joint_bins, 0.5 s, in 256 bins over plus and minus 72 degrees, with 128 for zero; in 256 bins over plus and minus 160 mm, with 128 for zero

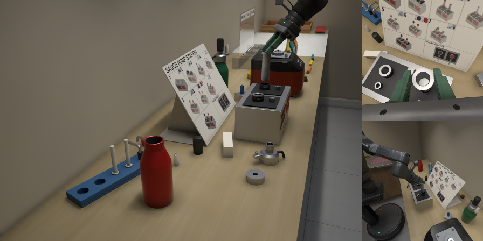R joints 45 38 62 43 68 98, 564 -372 276, 61 28 -74, 42 -91 0, 36. Torso joints 454. Base. Camera 401 873 540, 35 -85 -40, -93 -36 -4

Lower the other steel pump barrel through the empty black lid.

128 133 133 132 121 120 61 128 128 128 128
